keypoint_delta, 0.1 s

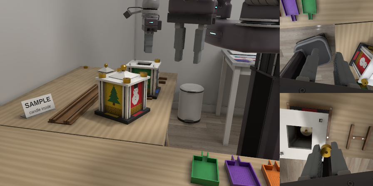R 38 149 1006, -1 100 1, -10 -1 100, 21. L 112 97 562, 0 100 0, -90 0 44, 32. Base. Camera 314, 1 32 95, 100 -3 0

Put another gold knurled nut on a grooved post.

R515504446504500517501501475 L500500500 B500500500
